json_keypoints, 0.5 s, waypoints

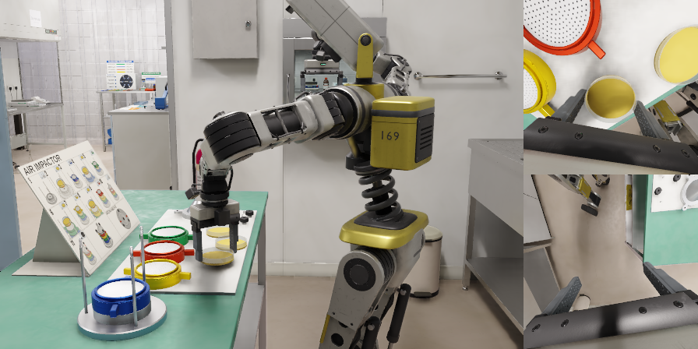R 330 -330 372, 0 0 -100, 79 61 0, 110. L 268 333 40, -1 0 -100, -38 -92 0, 84. Base. Camera -503 1298 496, 54 -82 -21, -84 -55 -1
{"right": {"points": [329.9, -329.5, 492.0, 278.4, -369.3, 372.1, 381.4, -290.0, 372.0]}, "left": {"points": [268.7, 333.0, 159.7, 247.6, 285.0, 39.8, 287.8, 381.3, 39.6]}, "base": [0.0, 0.0, 0.000]}

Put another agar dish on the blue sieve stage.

{"right": {"points": [329.6, -329.7, 492.1, 278.1, -369.5, 372.1, 381.1, -290.2, 372.0]}, "left": {"points": [267.8, 386.5, 248.6, 247.2, 339.8, 128.7, 286.4, 433.6, 128.6]}, "base": [0.2, 0.0, 0.000]}
